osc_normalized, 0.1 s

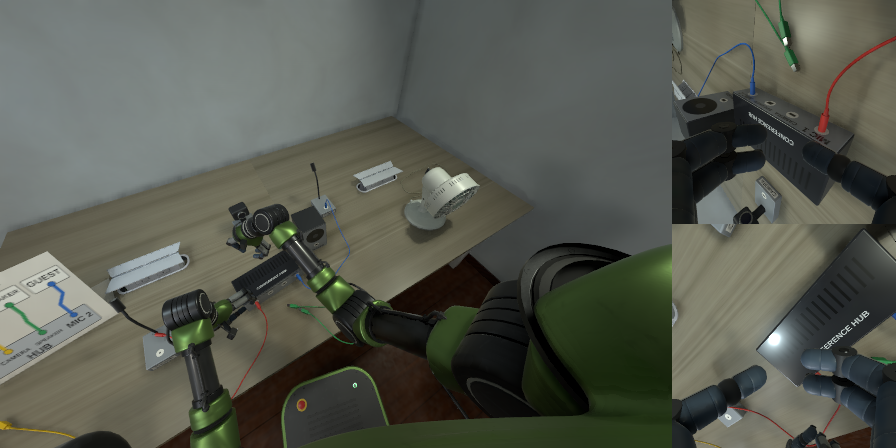R 585 149 959, 9 22 -97, -37 -90 -24, 27, tips 0 -22 129, 12 21 131, -12 22 131. L 434 178 897, 39 -56 -73, -28 68 -68, 27, tips 0 23 130, 12 -21 131, -12 -22 131. Base. Camera 106 -20 1630, 60 -18 -78, -28 -96 0

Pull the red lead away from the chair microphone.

[0.000, 0.000, 0.000, 0.000, 0.000, 0.000, 0.58, 0.000, 0.000, 0.000, 0.000, 0.000, 0.000, 0.000, 0.000, 0.000, 0.000, 0.000, 0.000, 0.000, 0.000, 0.000, -0.24, 0.000, 0.121, 0.040, 0.000, -0.121, 0.040, 0.000, -0.121, 0.040, 0.000, 0.000, 0.000]
